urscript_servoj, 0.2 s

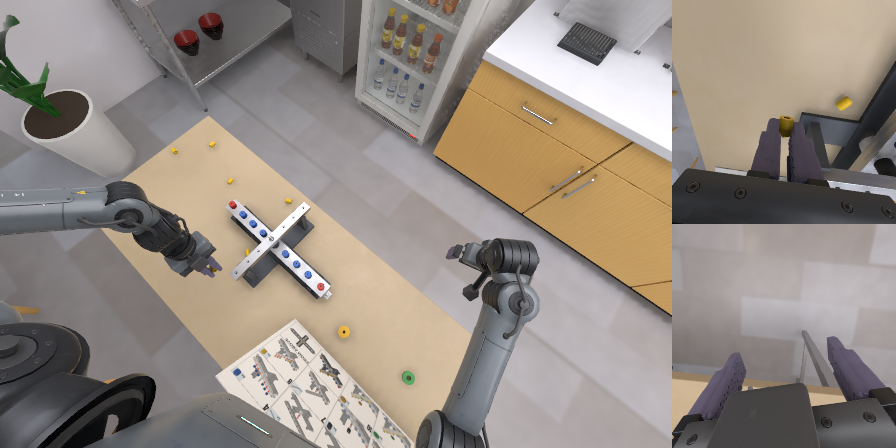R joints 9 -2 1 98 -21 -95 20, 519 -214 964, 21 0 -98, 0 -100 0, 94. L joints 33 92 -80 123 -47 -8 6, 208 391 946, -7 -23 -97, 96 -29 0, 14. Torso joints 580. Base. Head 26 69. Camera 210 25 1687, 33 16 -93, 44 -90 0
servoj([0.1638, -0.0364, 0.0213, 1.7019, -0.3645, -1.6609, 0.3416]) # right
rq_move(0) # right
servoj([0.5839, 1.5989, -1.3930, 2.1449, -0.8180, -0.1402, 0.0995]) # left
rq_move(218) # left
set_torso([0.580])
set_base([0.000, 0.000, 0.0000])
set_head([0.4565, 1.2000])

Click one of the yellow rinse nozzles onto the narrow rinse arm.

servoj([0.5992, 1.5978, -1.3628, 2.0221, -0.8444, 0.2598, 0.0324]) # left
rq_move(255) # left
set_base([0.000, 0.000, -0.0005])
